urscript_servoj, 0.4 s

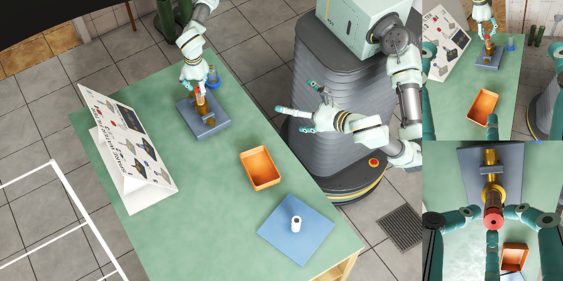R joints 98 18 -95 64 -118 110 45, 615 -120 185, 1 0 -100, -82 57 -1, 34, tips 0 -26 146, 21 12 146, -22 12 146. L joints 49 58 -7 108 -91 97 -123, 457 253 377, 29 -88 -39, -83 -43 36, 142, tips 0 82 147, 71 -41 147, -71 -41 147. Torso joints 346. Camera 1020 938 1603, -20 -50 -84, -87 49 -9
servoj([1.7064, 0.3111, -1.6581, 1.1192, -2.0677, 1.9249, 0.7918]) # right
rq_move(194) # right
set_thumb([0.000, -0.026, 0.146]) # right
set_index([0.021, 0.012, 0.146]) # right
set_middle([-0.022, 0.012, 0.146]) # right
servoj([0.8618, 1.0177, -0.1280, 1.8874, -1.5867, 1.6939, -2.1490]) # left
rq_move(0) # left
set_thumb([0.000, 0.082, 0.147]) # left
set_index([0.071, -0.041, 0.147]) # left
set_middle([-0.071, -0.041, 0.147]) # left
set_torso([0.346])

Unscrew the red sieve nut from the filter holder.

servoj([1.6531, 0.3128, -1.5447, 1.1198, -2.2010, 2.0150, 1.8655]) # right
set_index([0.022, 0.012, 0.146]) # right
set_middle([-0.021, 0.012, 0.146]) # right
